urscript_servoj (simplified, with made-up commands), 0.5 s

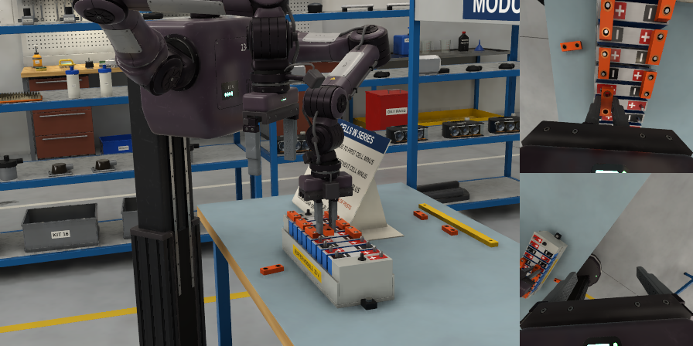R joints 152 55 -147 101 -84 30 121, 455 -381 365, 0 0 -100, 0 -100 0, 110. L joints 93 5 -110 98 -70 0 139, 384 -38 131, 0 0 -100, 69 72 0, 19. Torso joints 865. Base. Camera 1059 -1394 638, -51 82 -24, 85 52 -3
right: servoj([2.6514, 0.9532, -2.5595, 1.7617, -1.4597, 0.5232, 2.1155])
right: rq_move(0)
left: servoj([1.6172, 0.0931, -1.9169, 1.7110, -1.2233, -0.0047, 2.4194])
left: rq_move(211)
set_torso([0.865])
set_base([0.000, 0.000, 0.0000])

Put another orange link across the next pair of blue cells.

right: servoj([2.6651, 0.9427, -2.5556, 1.7499, -1.4789, 0.5409, 2.1026])
left: servoj([1.6455, 0.0495, -1.9293, 1.7037, -1.2088, 0.0251, 2.4643])
left: rq_move(255)
set_torso([0.855])
set_base([0.000, 0.000, 0.0002])
